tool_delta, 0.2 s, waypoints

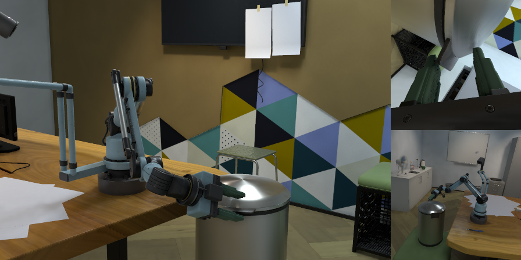R 100 379 1009, 81 41 41, 10 -80 59, 44. Camera 464, 0 19 98, 100 -1 0

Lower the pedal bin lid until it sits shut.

R502496473500500500516
